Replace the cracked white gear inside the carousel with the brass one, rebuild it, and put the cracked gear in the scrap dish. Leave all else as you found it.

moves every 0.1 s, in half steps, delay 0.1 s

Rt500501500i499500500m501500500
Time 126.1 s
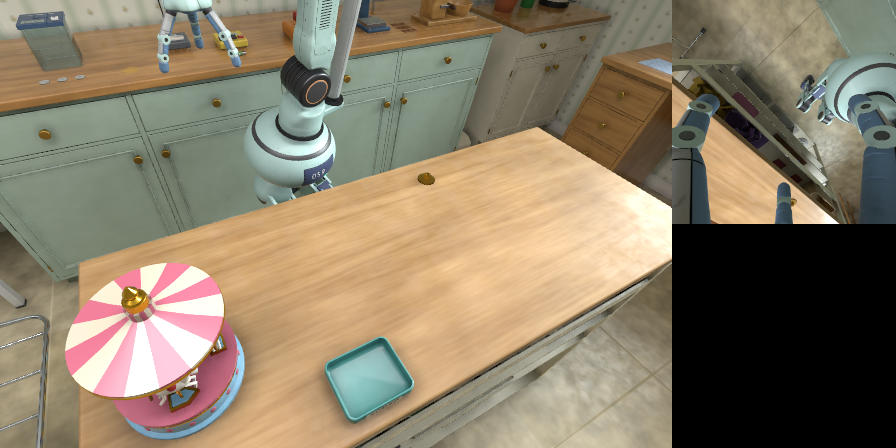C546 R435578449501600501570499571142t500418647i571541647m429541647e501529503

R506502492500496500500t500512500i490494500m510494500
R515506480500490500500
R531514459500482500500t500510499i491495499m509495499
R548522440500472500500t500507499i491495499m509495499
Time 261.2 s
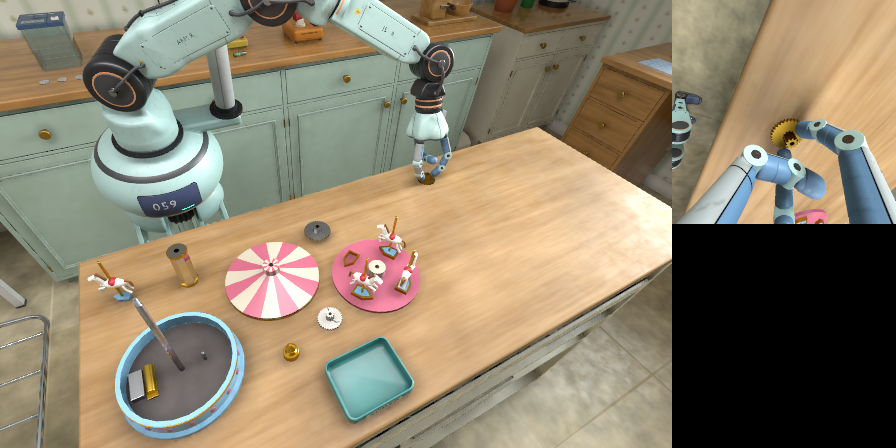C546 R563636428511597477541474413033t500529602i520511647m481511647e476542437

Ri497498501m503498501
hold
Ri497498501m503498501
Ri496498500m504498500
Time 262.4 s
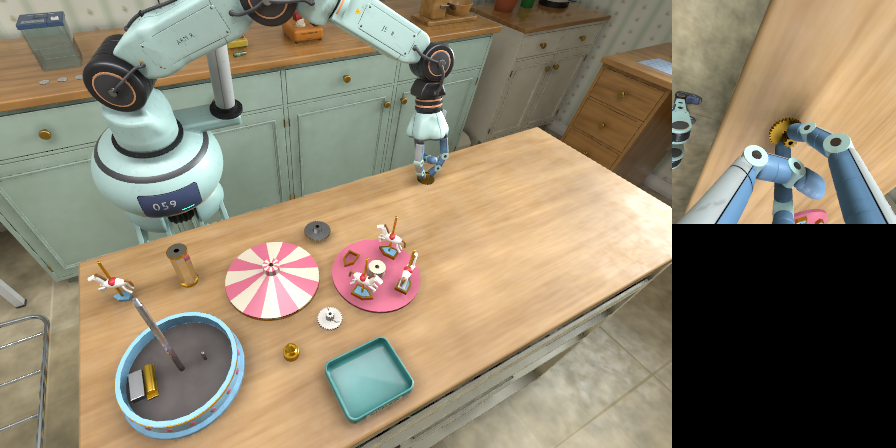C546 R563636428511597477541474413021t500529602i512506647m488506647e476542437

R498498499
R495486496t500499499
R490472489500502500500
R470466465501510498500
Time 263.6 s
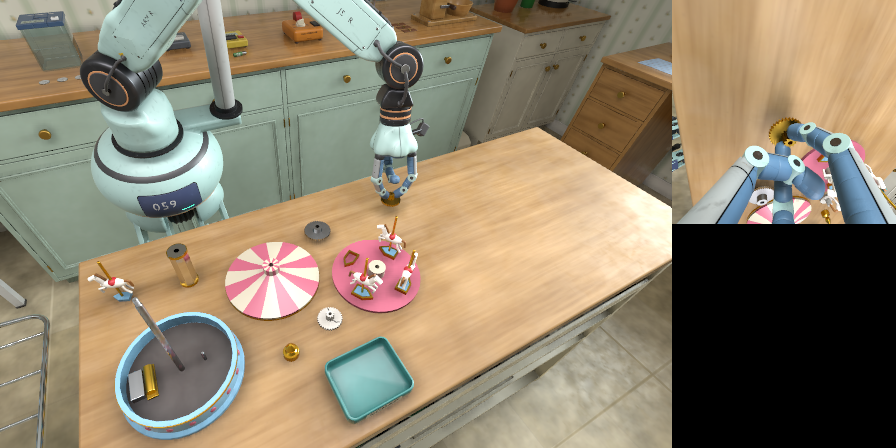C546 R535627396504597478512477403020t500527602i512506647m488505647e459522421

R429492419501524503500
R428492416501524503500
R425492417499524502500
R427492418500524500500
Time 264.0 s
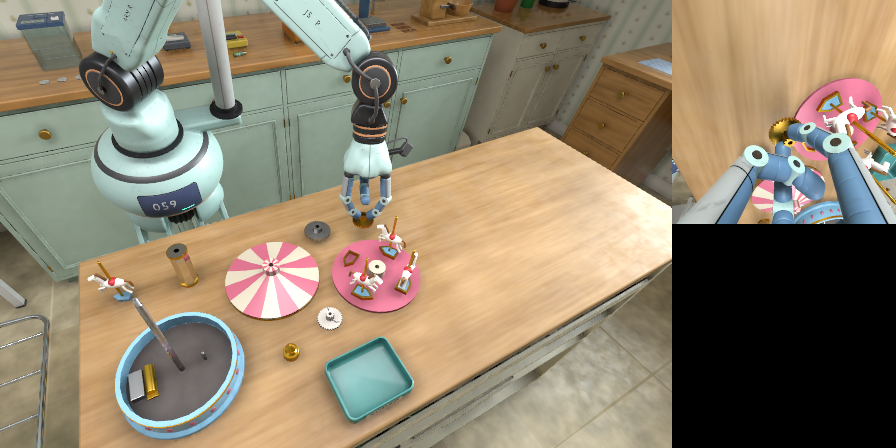C546 R519625378499598479495479402020t500528601i512506647m488505647e450517413

R427490418500524500500
R428492416499524502500
R427492418499524502500
R429492419499524502500
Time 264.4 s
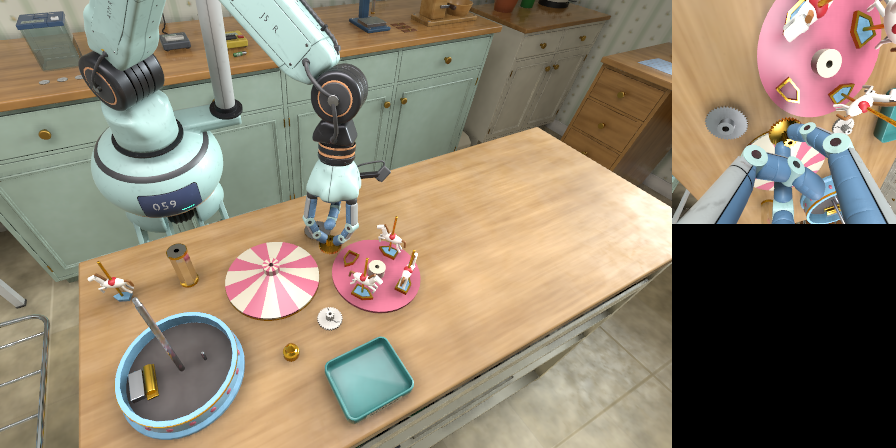C546 R502623360495598479477479405020t500527602i512506647m488505647e441514407

R428490416498524504500
R428492416497522503500
R425492417497522501500
R426492420497524501500
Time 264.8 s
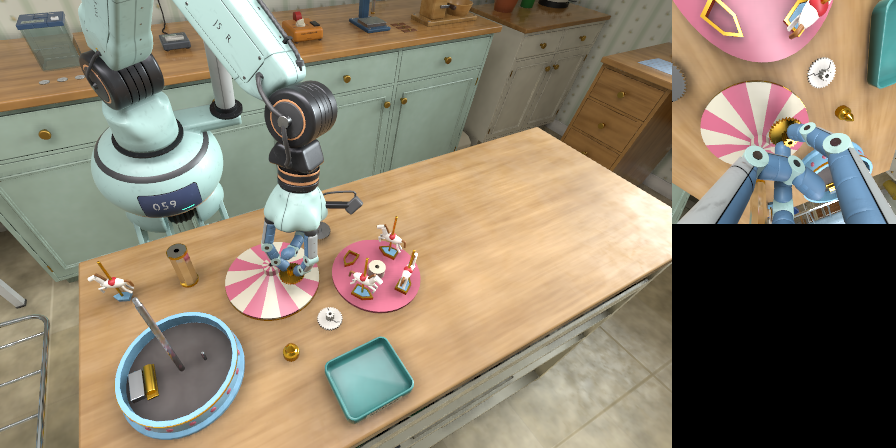C546 R486622342491597480461478411020t500528601i512506647m488505647e435513401

R427492418497524501500
R429492417497524503500
R429494419497524503500
R431500422497522503500
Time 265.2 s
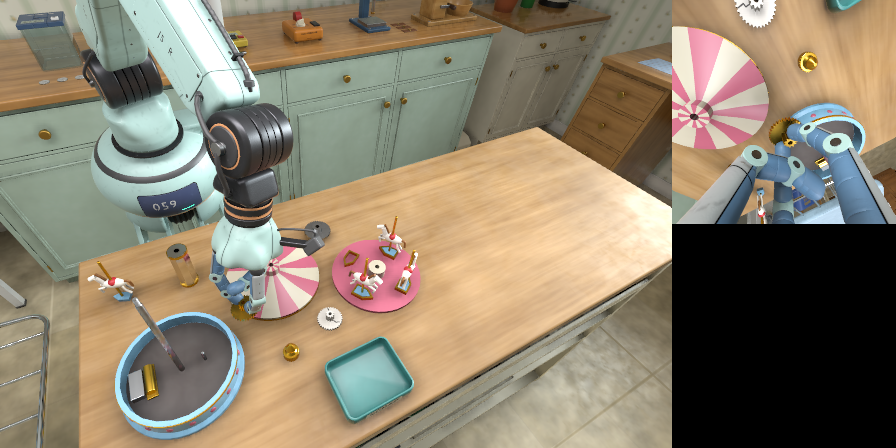C546 R470620324486597481446476420020t500528601i512506647m488505647e430515394

R438510432497518501500
R460520456497512501500
R483526479497506501500
R496518494
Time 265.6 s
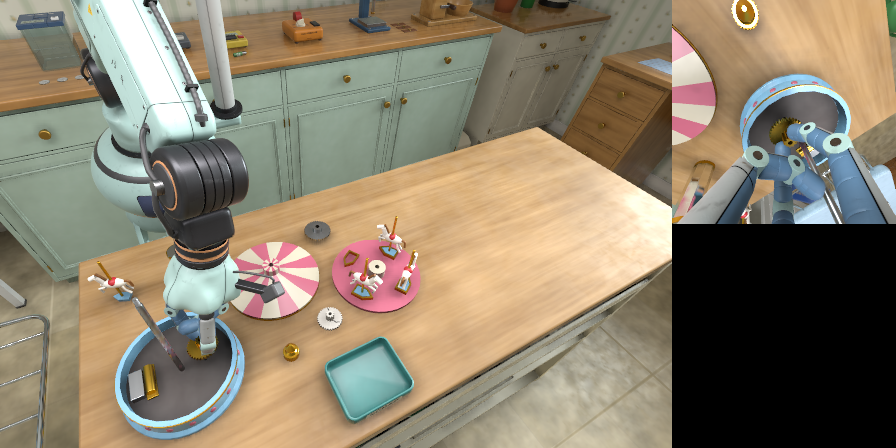C546 R459623312483597481437475427020t500527602i512506647m488505647e427519387

hold
hold
hold
R500504500498500504500
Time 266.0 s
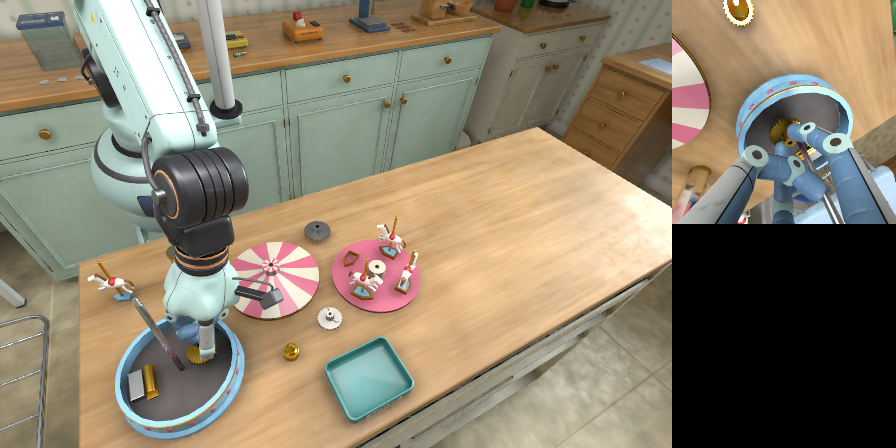C546 R459624312483597481436475427020t500528601i512506647m488505647e427520386

R501508498498500505500
R501510498
R500510500
R498506499
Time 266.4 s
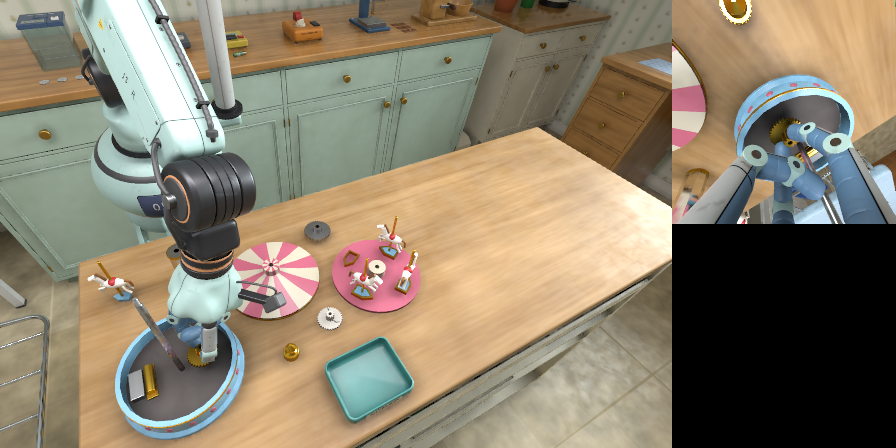C546 R459626312481596480437472427020t500527602i512506647m488505647e428521386

hold
R500500500
hold
hold
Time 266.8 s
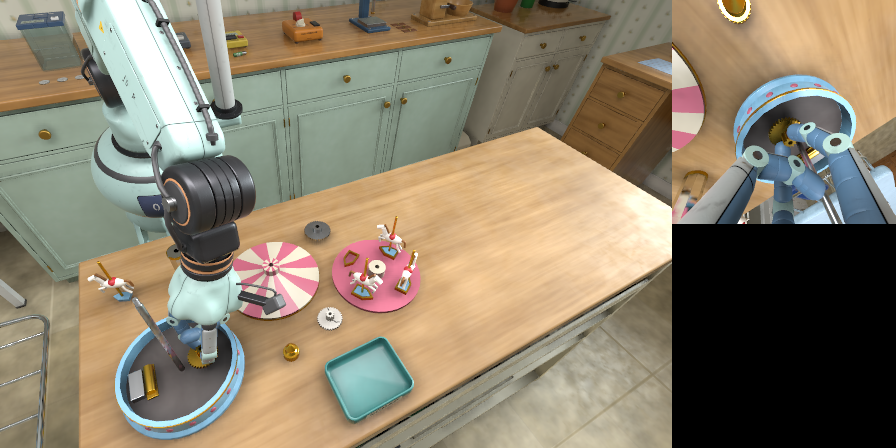C546 R459627311481596480437472427020t500528601i512506647m488505647e429521385

R500508500
R500516500
R500518500
R500516500
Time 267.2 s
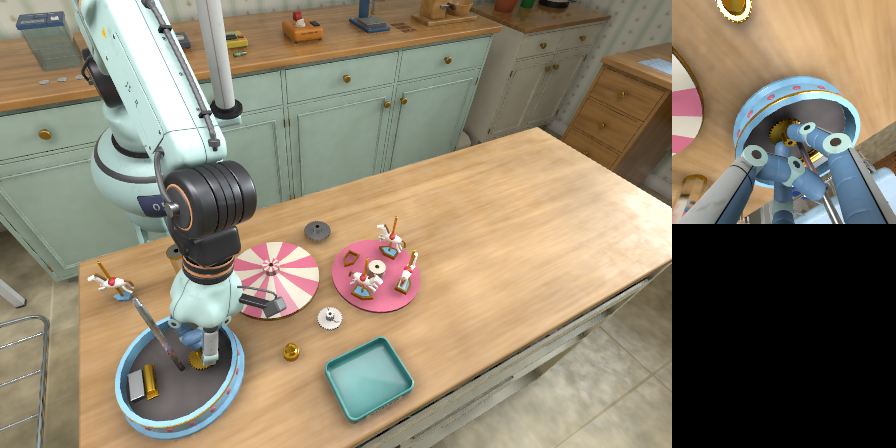C546 R459629312481596480437472427020t500528601i512506647m488505647e429522385

R500512500
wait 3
Rt500499499i503502500m497502500
hold
Rt500500498i503502500m497502500
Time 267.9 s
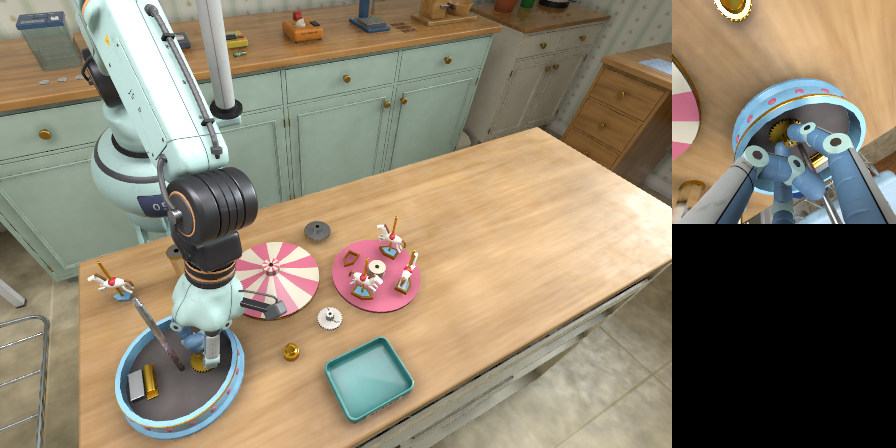C546 R459631311481596480437472427021t500527601i513506647m488506647e429523384

Ri503502499m497502499
Ri503502499m497502499
Rt500501500i503503499m497503499
Rt500501501i504503500m496503500
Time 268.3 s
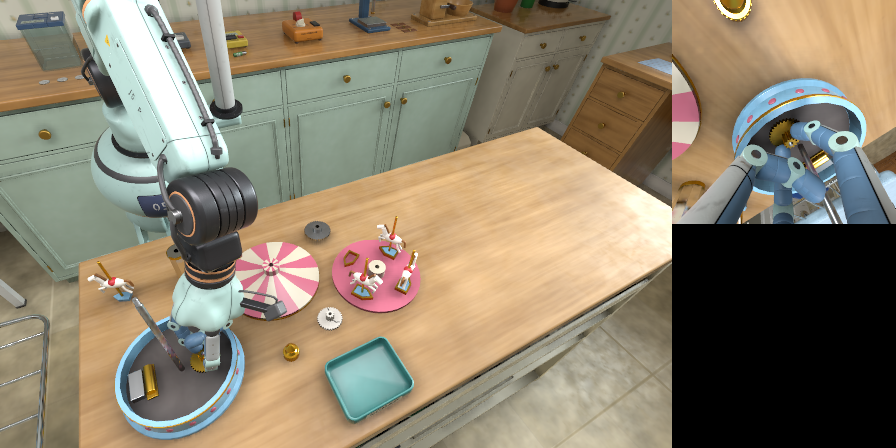C546 R459631312481596480437472427026t500527599i516508646m484508646e429523384

Rt500501502
Rt500500503m498502501
Rt500500502
hold
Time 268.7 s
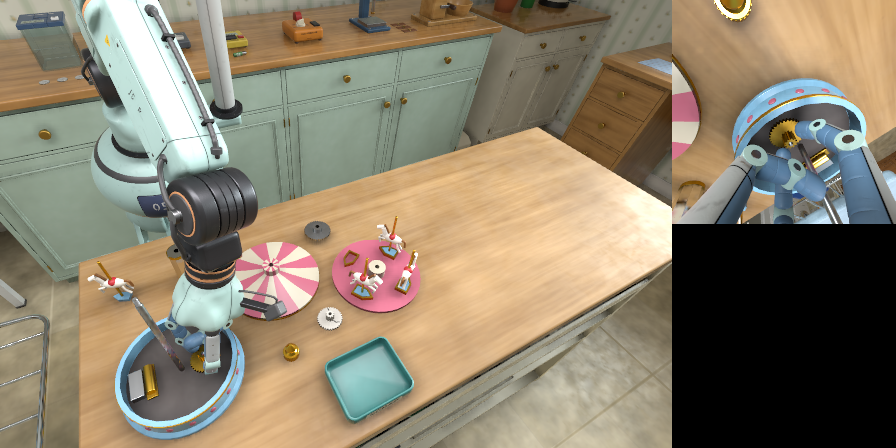C546 R459631311481596480437472427033t500528601i520511646m481511646e429523384

hold
R501484503
R504468511500496500500t500500499
R519464537498488499500t500500499
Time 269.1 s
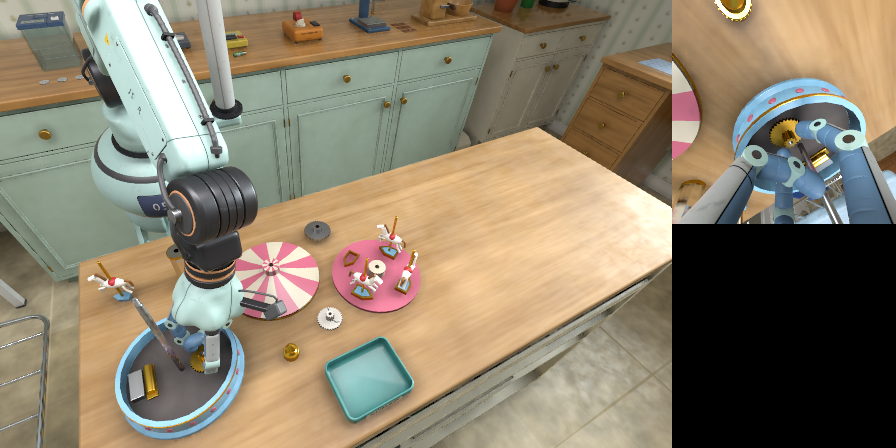C546 R459630312481596480437472427034t500528603i520511646m480511647e429522385

R535468565496480500500t500500501
R546480585494472499500t500500501
R550492596492468499500
R551498599492468499500
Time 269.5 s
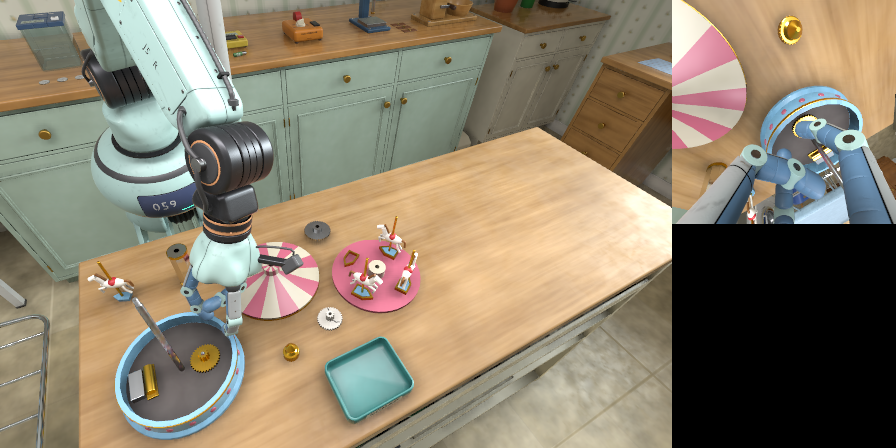C546 R465623324484595474448470420034t500528603i520511646m480512647e428514394

R552498601494470499500
R552498601493470501500t500500499
R551500599490468502500
R551500599490468502500
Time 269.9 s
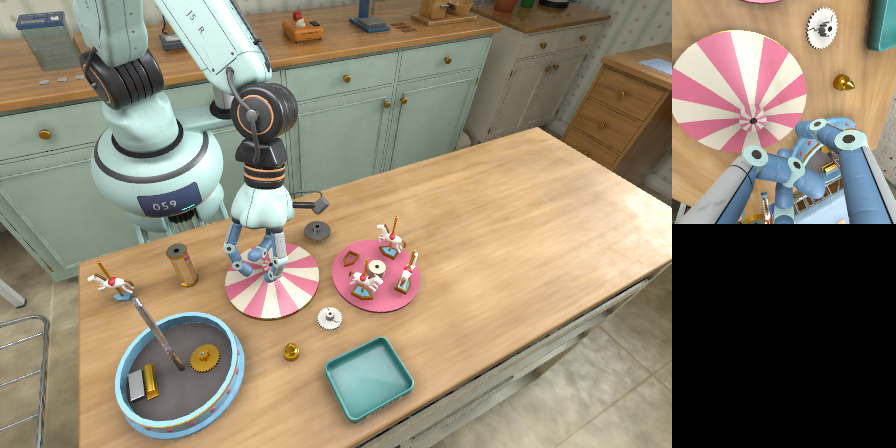C546 R477623345492593465468464412034t500528602i520511646m480512647e428507406

R552500597492470503500
R551500599491470505500t500500501
R550500596489470504500
R547508593489472504500
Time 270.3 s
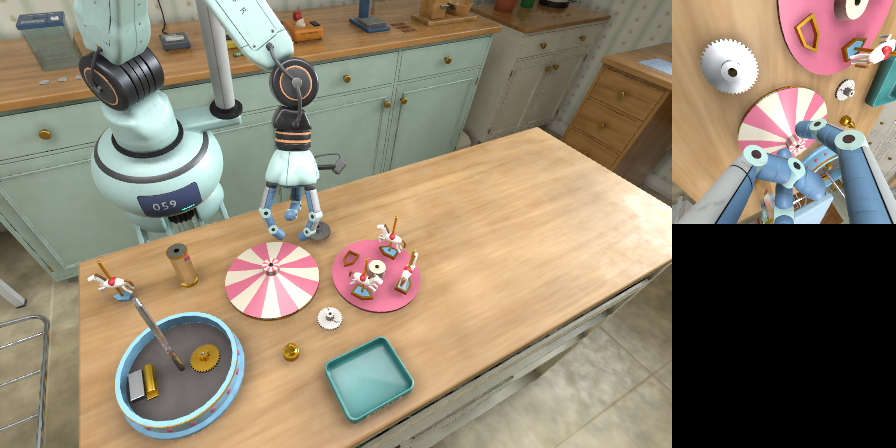C546 R488622366498590456490456411034t500528602i520511646m480512647e431505415

R542518579492476503500t500500499
R526528551495484502500t500500499
R512532523497494501500
R504520506t500500501
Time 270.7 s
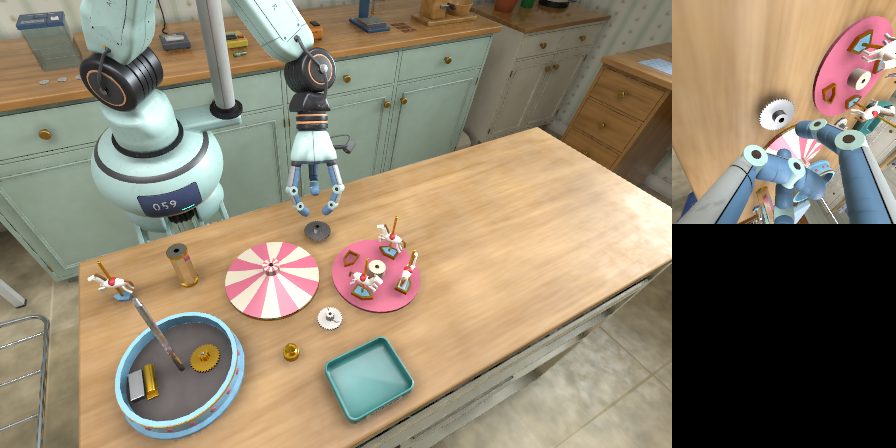C546 R497625383504586450507450414034t500528602i520511646m480512647e437506420

hold
R498500499
hold
Rt500500499i504503500m497502499
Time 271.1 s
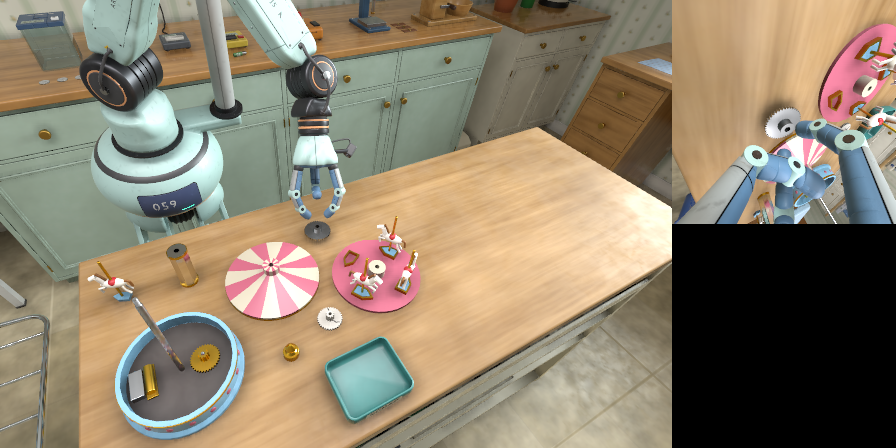C546 R497628384504586450507450414034t500528603i520511646m480512647e439507420

Rm496502499
Ri505503500m496502500
Ri505503501m495503501
Rt500500501i505503501m494503501
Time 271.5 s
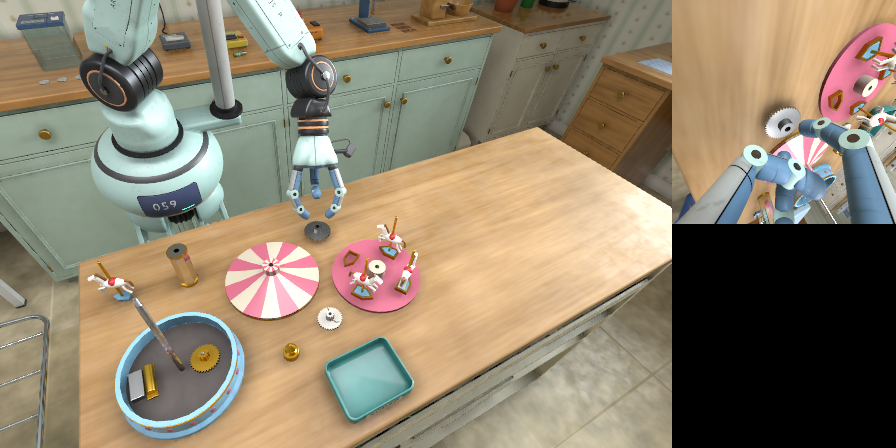C546 R497628383504586450507450414039t500528602i524514646m477513646e439507420

Ri505503500m495503500
Ri505503500m495503500
Rt500500499i505503500m495503500
Rt500500499i506503500m494503500
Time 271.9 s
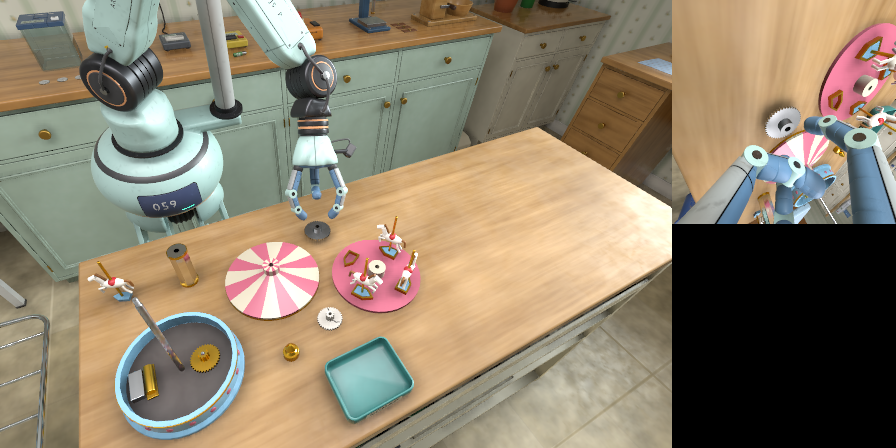C546 R497628383504586450507450414048t500529603i529517647m471516647e439507420

Ri506503500m494503500
Rt500500501i505503500m494503500
Ri505503500m495504500
Ri505503500m495503500
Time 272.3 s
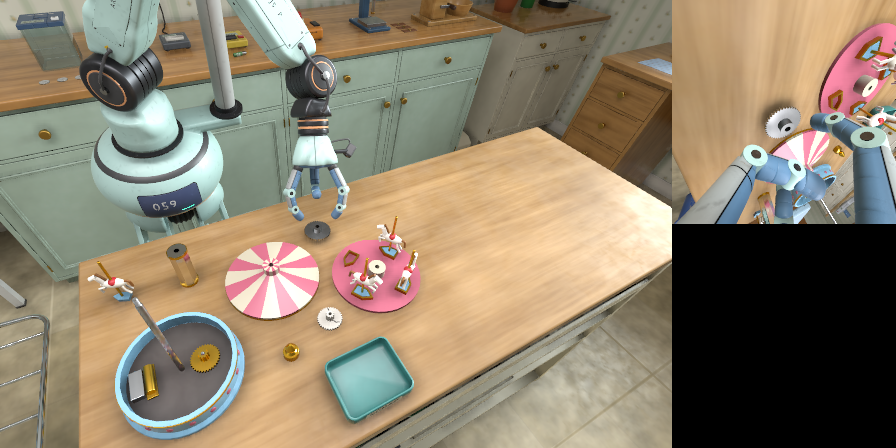C546 R497628383504586450507450414057t500529602i536520647m465520647e439507420

R500502500
R500512500
R501526498
R501538498m499501500
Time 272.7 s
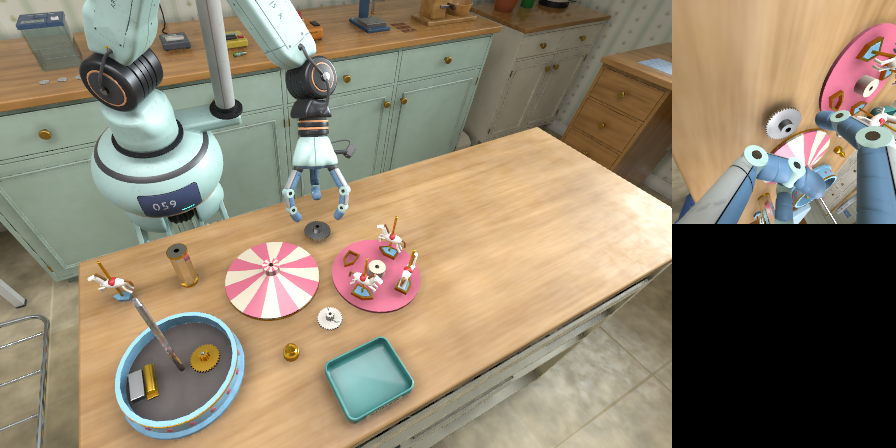C546 R497629383504586450507450414064t500529603i540523647m460523647e439508420

R498544499
R498536499
R500524500
R500510500
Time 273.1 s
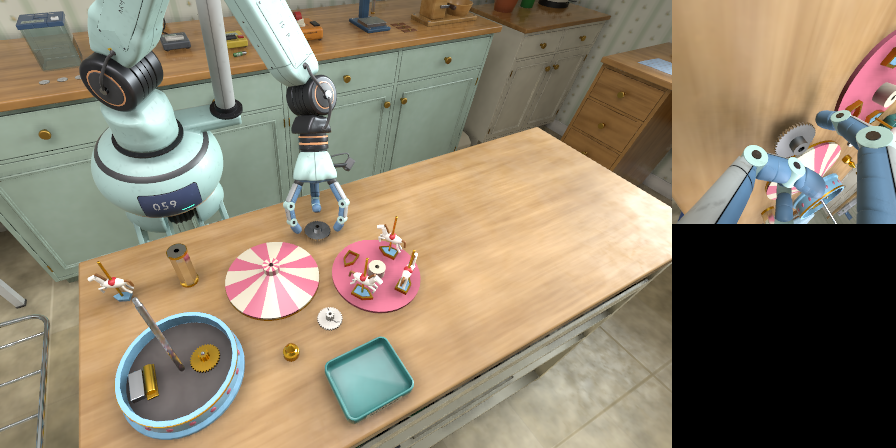C546 R497637383504586450507450414065t500529603i540523647m460523647e445512418

hold
hold
Ri494497501m505497501
Ri497498502m503498502
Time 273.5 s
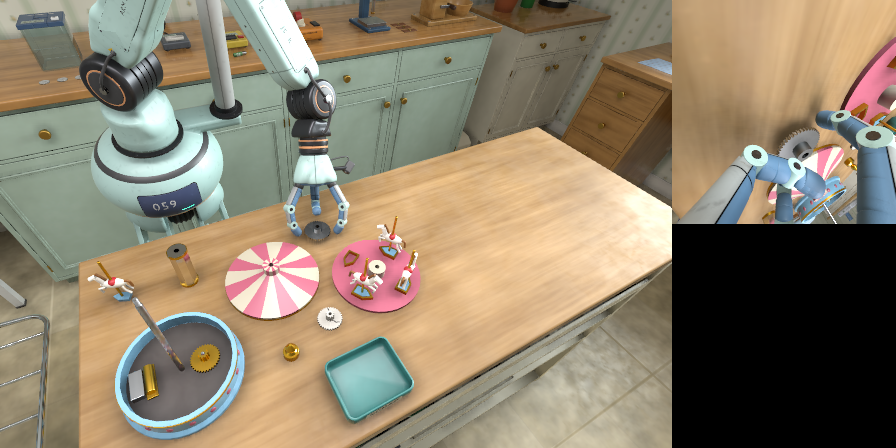C546 R497639383504586450507450414065t500529603i540523647m460523647e446512418

Ri497498502m503498502
Ri496498502m503498502
Ri495497501m505497501
Rt500500499i494497500m506497500
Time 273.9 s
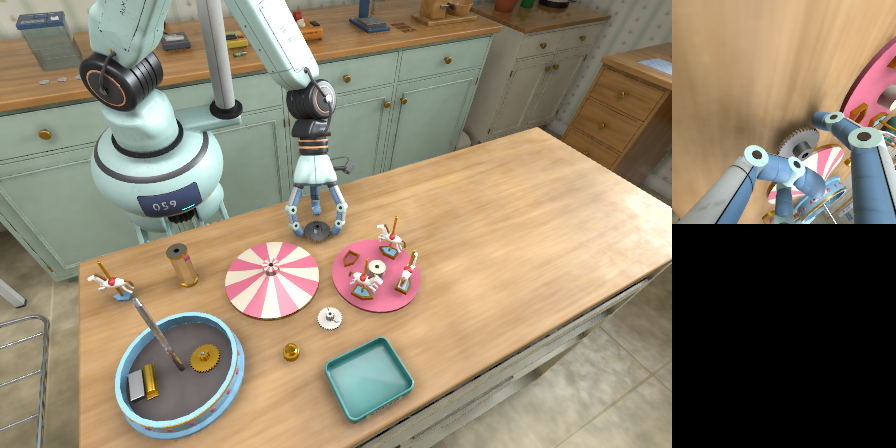C546 R497639383504586450507450414058t500529603i536520649m464521649e446512418

Ri493496500m506496500
Ri493496500m506496500
Ri493496499m506496499
Rm507497499
hold
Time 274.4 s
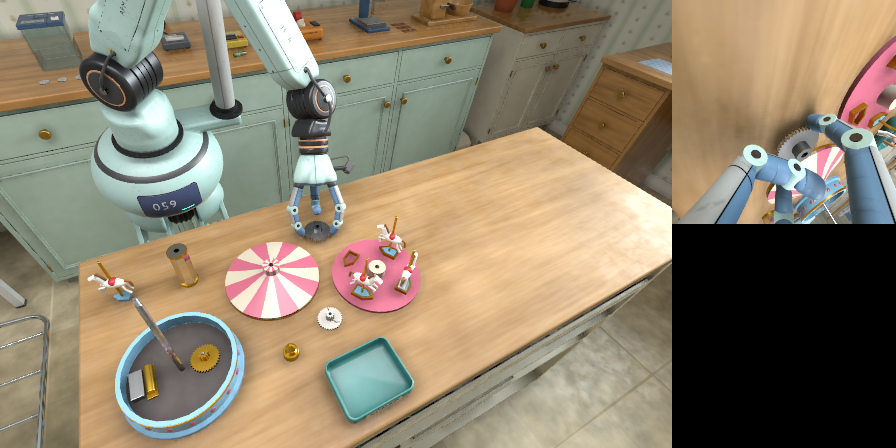C546 R497638383504586450507449414051t500529602i531517650m468518650e446512418

Ri494498499
R500500500
R496488494
R491474485502504501500
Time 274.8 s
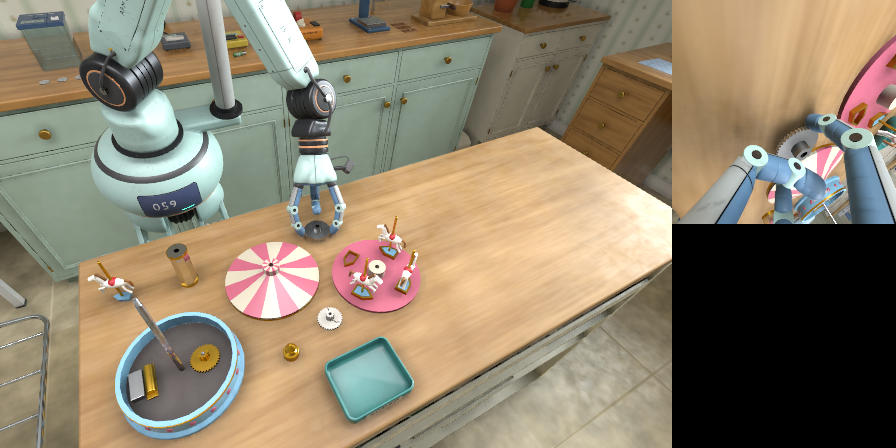C546 R497638383504586450507450414051t500529602i531516650m468517650e446512418

R478458464502510501500
R466446444502514501500
R459442430503518499500
R457442424503520499500
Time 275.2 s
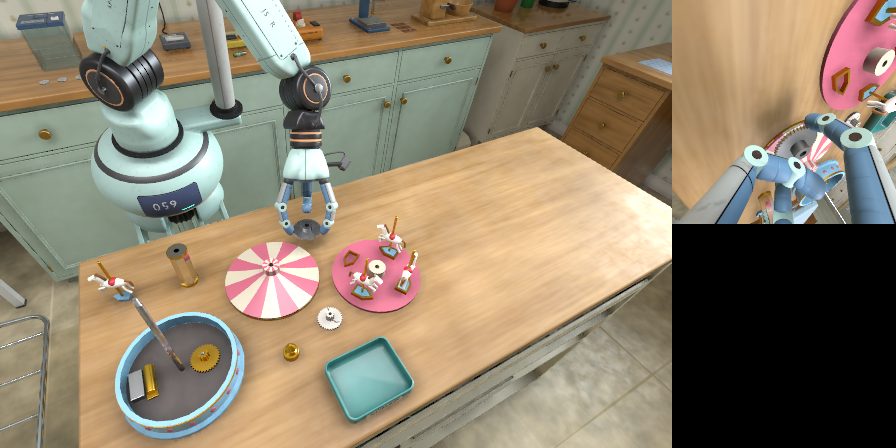C546 R491629374500587451500451413050t500528602i531516650m468516650e438508417

R456444426502520501500
R456442426499520502500
R459442425499520502500
R457442424500520500500
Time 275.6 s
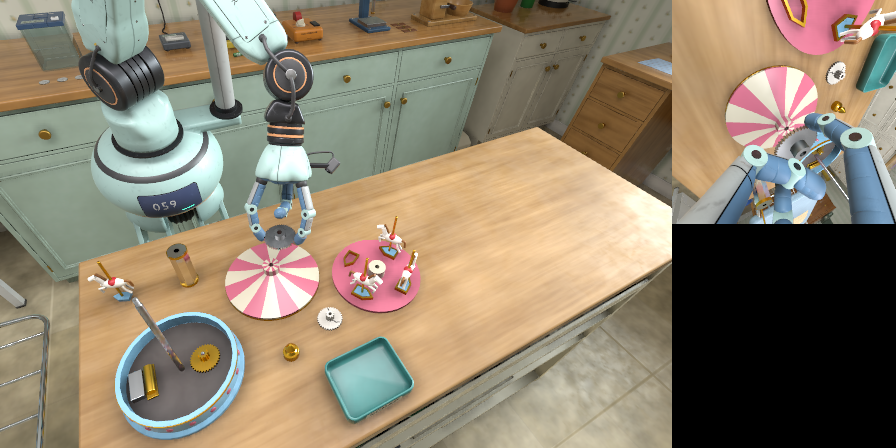C546 R481616358493588453487452413050t500529602i531516650m468516650e427503415

R456444426500520500500
R456442426497520501500
R456444426497520501500
R455442424499520502500
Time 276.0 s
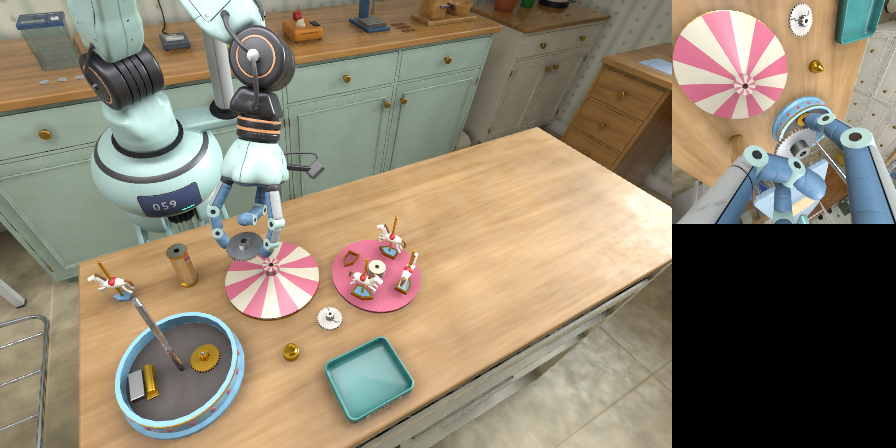C546 R471604341486588455474453416050t500528602i531516650m468516650e421502413

R457442424498518504500
R457442424497520503500
R456444426496520500500
R455446428497518501500
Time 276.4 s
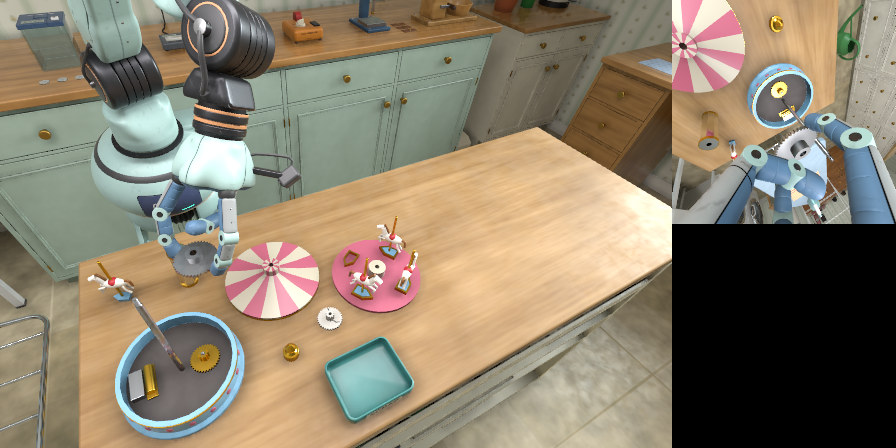C546 R462591325479588457462452421050t500529602i531516650m468516650e419502410

R459458434497518503500
R467472442497516503500
R479496463497510501500
R491512485497504501500
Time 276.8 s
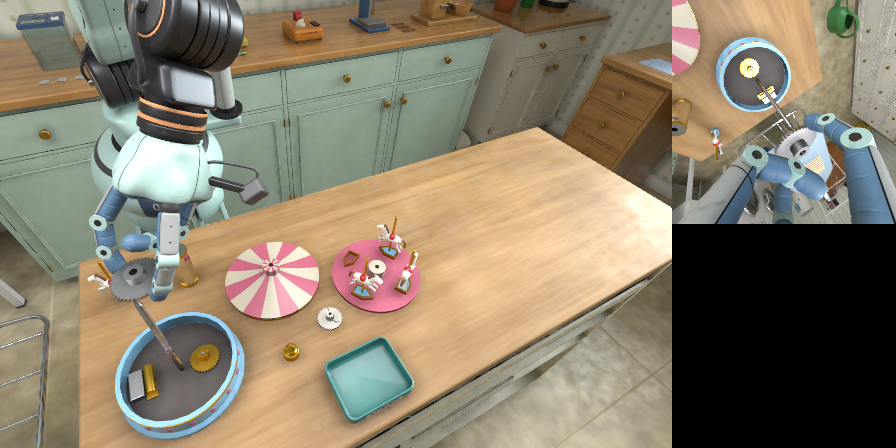C546 R454584313473587459454451426050t500529602i531516650m468516650e419504404

R497512497
hold
hold
hold
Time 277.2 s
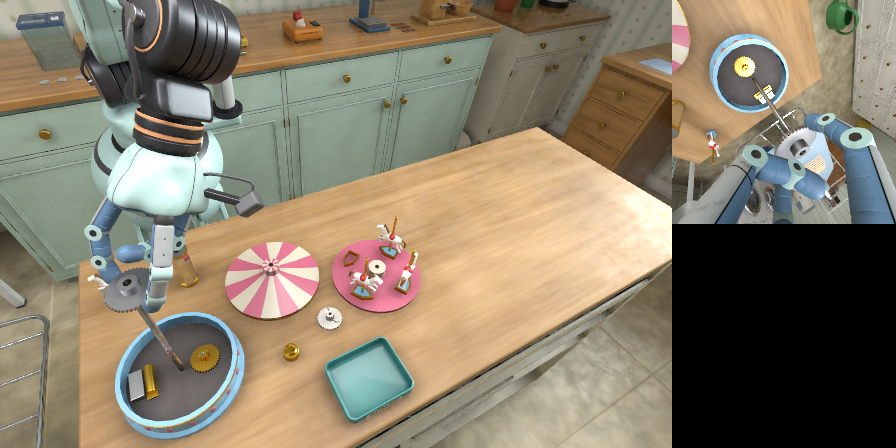C546 R452586310472587458453450427050t500528602i531516650m468516650e419505403

R498502499495500502500
R499506497492500503500
R498512499
R498516499
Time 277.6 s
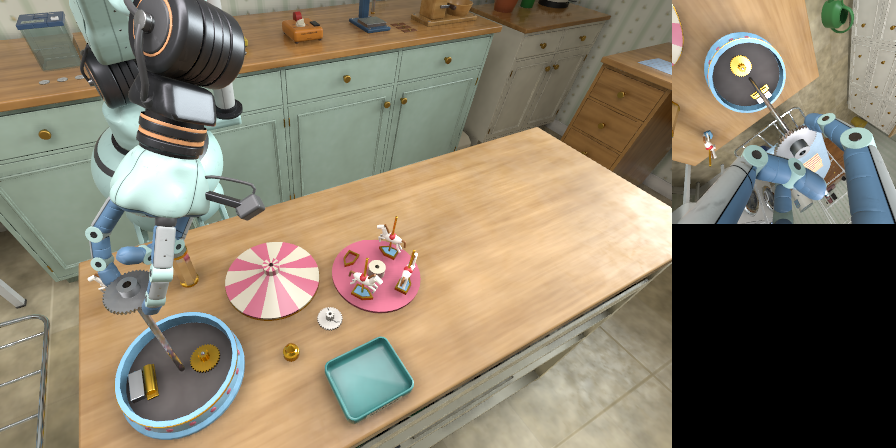C546 R452586310471585455454447429050t500529602i531516650m468516650e420505403

R500518500
R500516500
R500510500
hold
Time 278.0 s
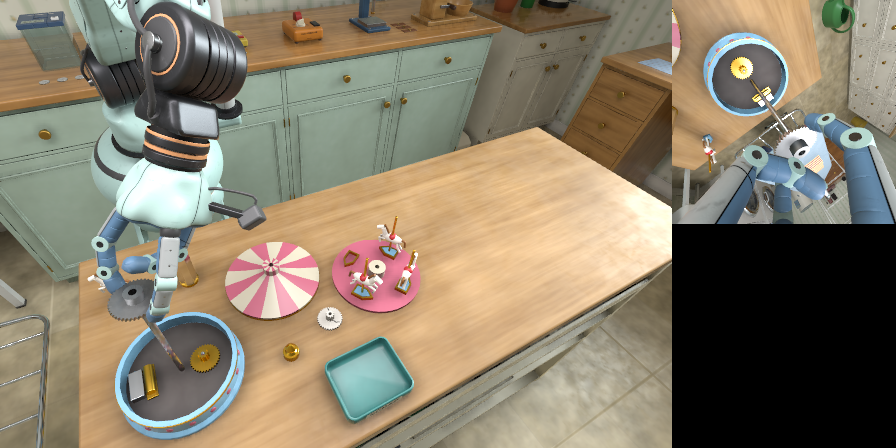C546 R452590310471585455454447429050t500528602i531516650m468516650e420506402

hold
hold
R500514500
R500536500503500499500
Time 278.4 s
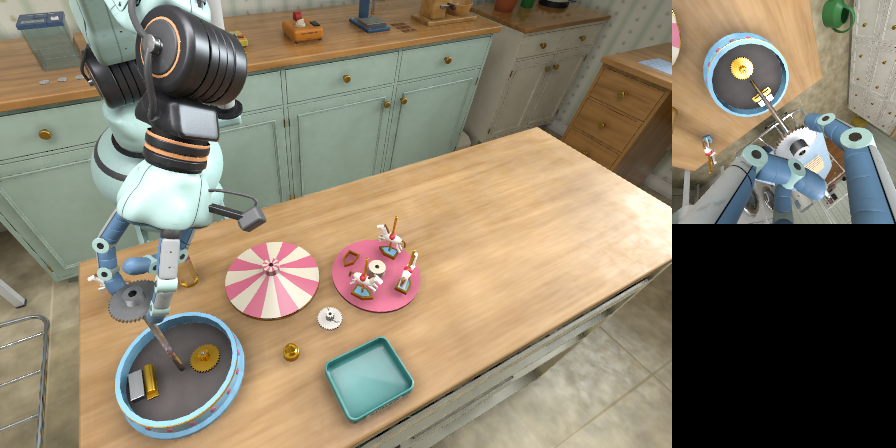C546 R452591310471585455454447429050t500529602i531516650m468516650e420506402

R500560500
R502580501503500499500
R502588501
R501590503501500498500
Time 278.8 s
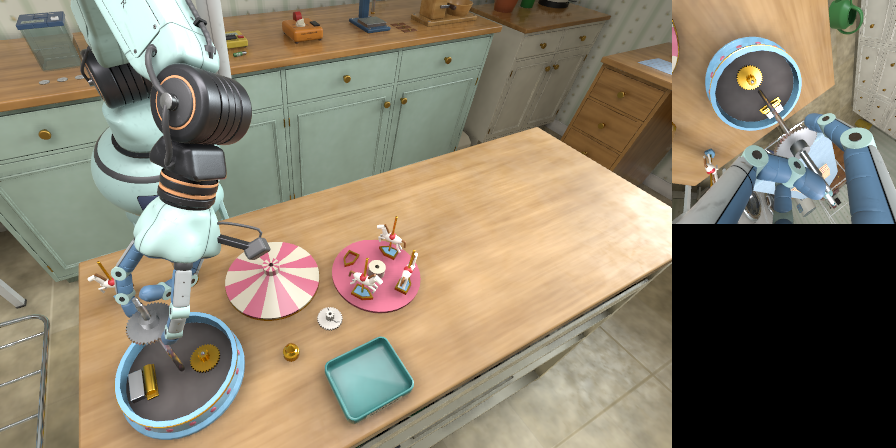C546 R452605310471586457453448428050t500528602i531516650m468516650e423509398

R501588503503500497500
R502586501
R500580500
R499568502
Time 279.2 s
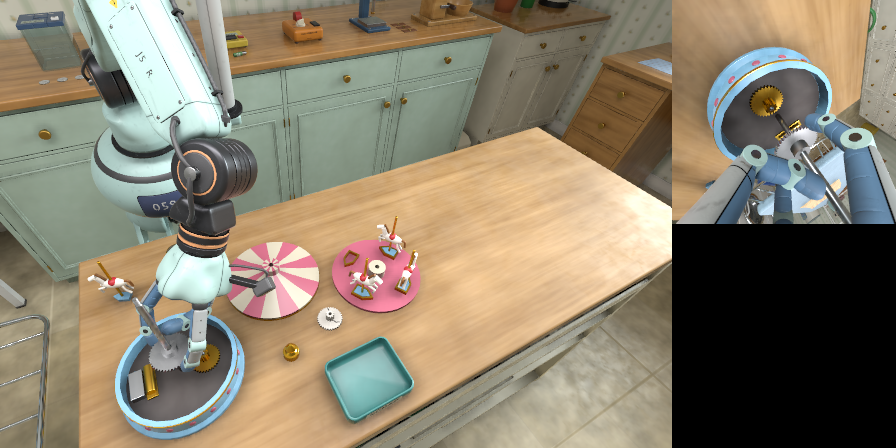C546 R452624310472587458453450428050t500529602i531516650m468517650e427515391

R501546503
R502524501
R500510500501500498500
hold
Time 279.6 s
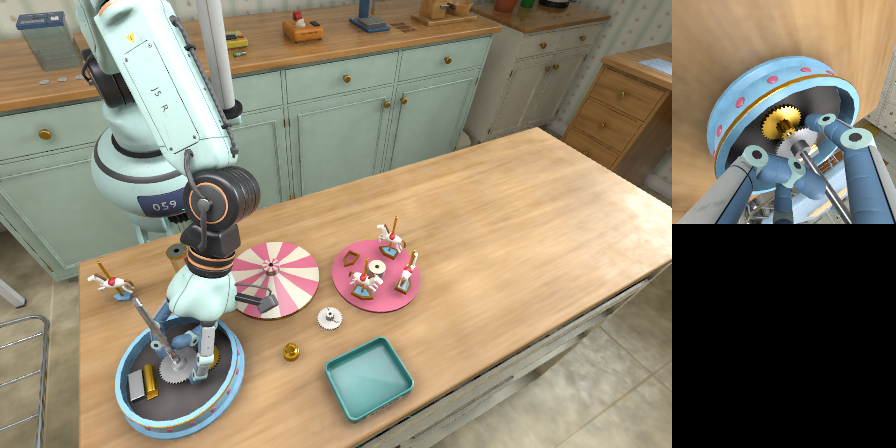C546 R452633310472587458452450428051t500529602i531517650m468517650e430520388

hold
hold
Ri507504500m493504500
hold
Ri508505501m492505501
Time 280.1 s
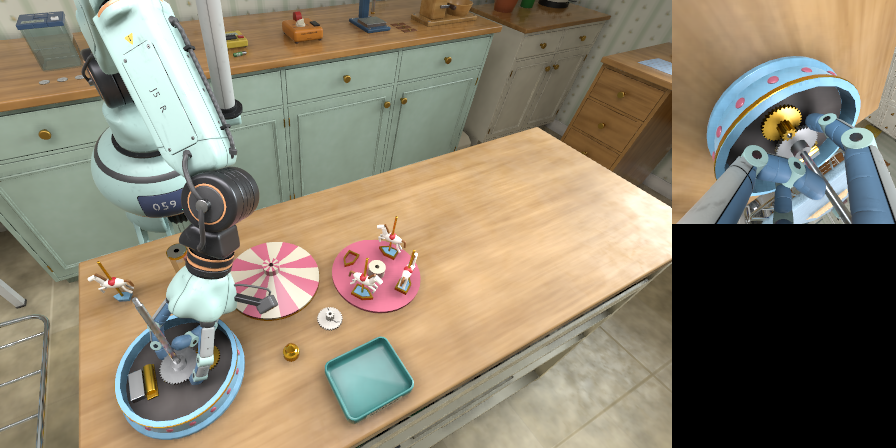C546 R452633310473587458452450427054t500528602i533518650m466518650e430520387

Ri505503499m495503499
Ri503503498m497503498
Ri503503498m497503498
Ri503503498
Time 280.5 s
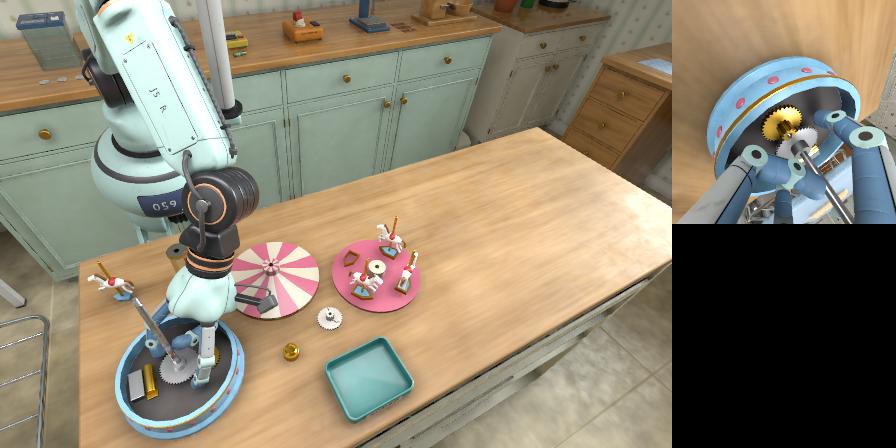C546 R452633310473587458452450427064t500529602i539522649m460522649e430520387

Ri501501499m499501499
Ri500500499
Ri499500499m501500499
Rm501500499
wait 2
R500492500
R500484500
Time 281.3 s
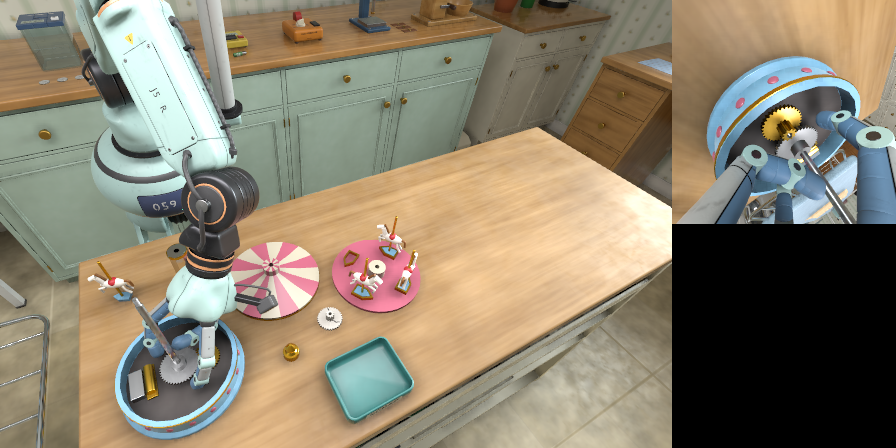C546 R452633310473587458452450427065t500529602i540524647m459523647e430520387

R500470500
R500462500
R500462500
R500474500
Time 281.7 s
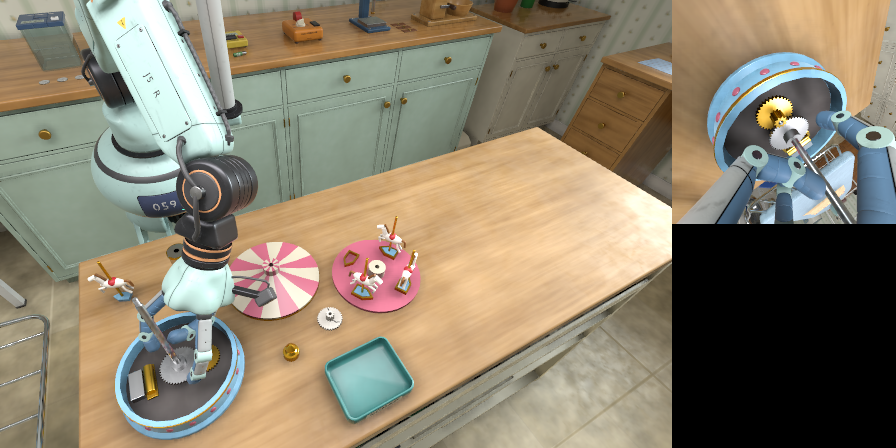C546 R452627310473587458452450427065t500529602i540524647m459523647e428517390

R500486500
R500496500
hold
hold
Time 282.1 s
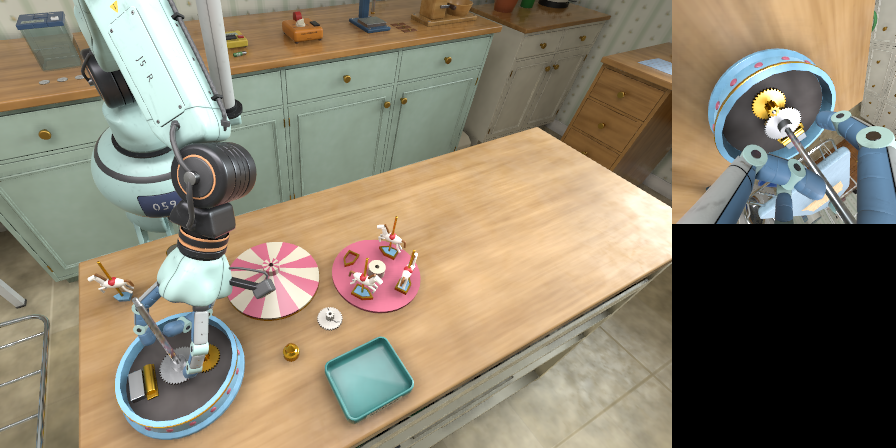C546 R452624310473587458452450427065t500529602i540524647m459523647e427516391

Rt500496509i493496500m507496500
Rt500494514i497498502m503498502
Rt500494514i497498502m503498502
Rt500492513i497498502m503498502
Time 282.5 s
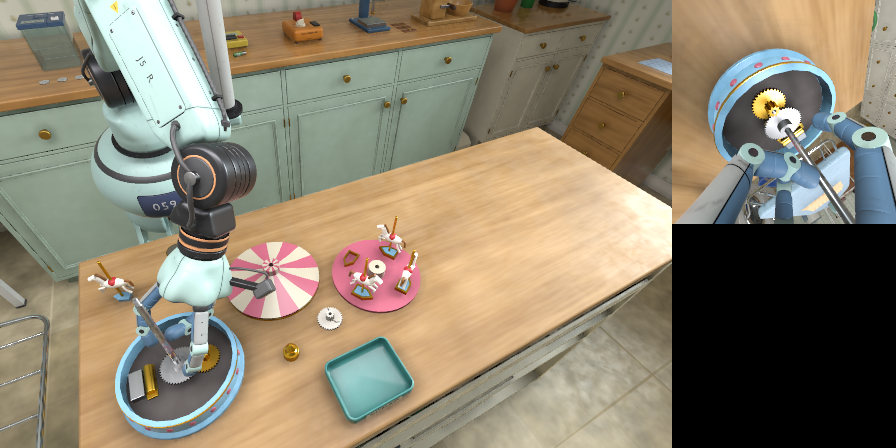C546 R452624310473587459452450427057t500524612i537522648m463521648e427516391

Rt500492512i496497501m505497501
Rt500491511i495497500m505497500
Rt500493507i494497500m506497500
Rt500495502i494497500m506497500
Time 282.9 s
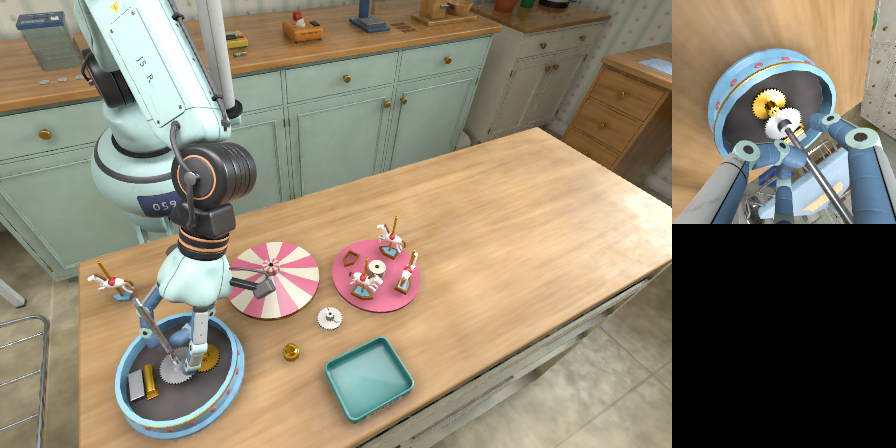C546 R452624310473587459452450427044t500514627i533519649m467519649e427516391

Rt500495502i494497500m506497500
Rt500495502i494496500m506497500
Rt500495502i494496499m506496499
Rt500495502i494496499m506496499
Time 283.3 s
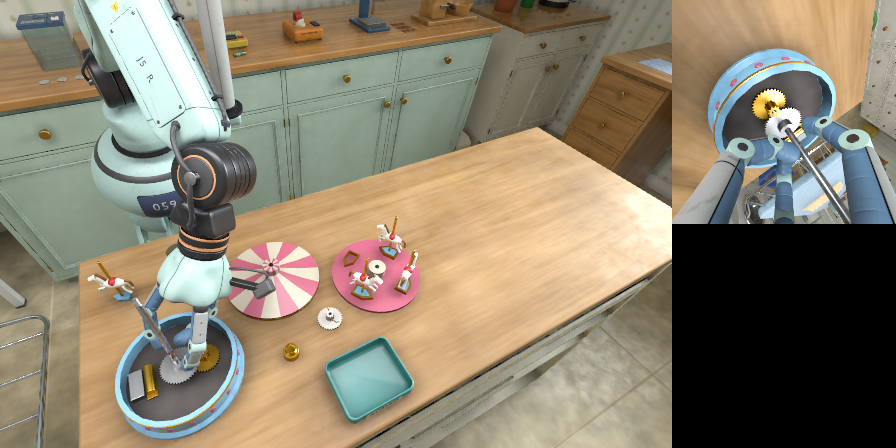C546 R452624310473587459452450427031t500509630i527516649m473516649e427516391

R501500503500498500500t500495502i494496499m506496499
R508498508503490503500t500495501i494497499m506497499
R513494515505482504500t500495501i494497499m506497499
R518492523508474506500t500495501i494497499m506497499
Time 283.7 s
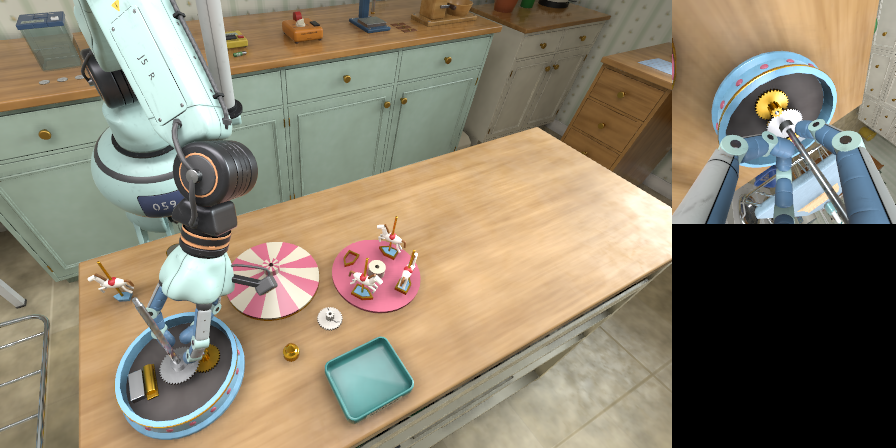C546 R453623311474587458457451424015t500502632i519511648m481511648e427516391

R522492529510468507500t500495501m505497499
R525492533510466507500t500495501i497498499
R526492531510466507500t500495501
R526492531508464508500t500492505
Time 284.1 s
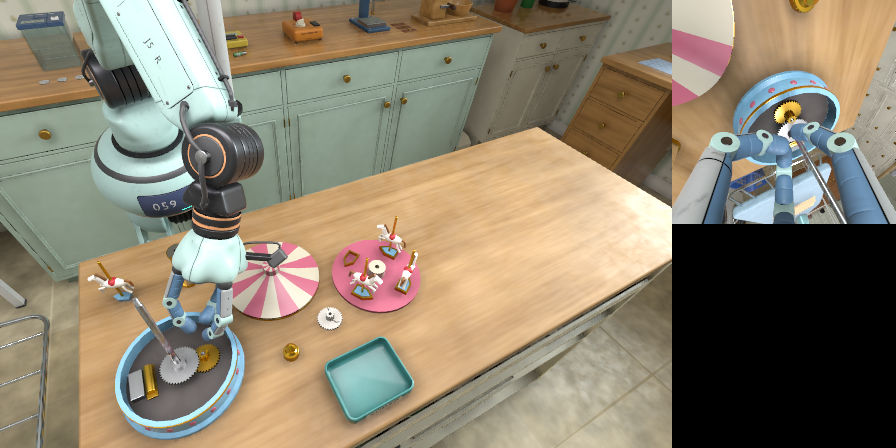C546 R458622318479589459478455413008t500496633i514508647m486508647e427513395

R526492531508464508500t500487508
R525492533508464508500t500487508
R525490533508464506500t500487506
R523492532508464506500t500486505
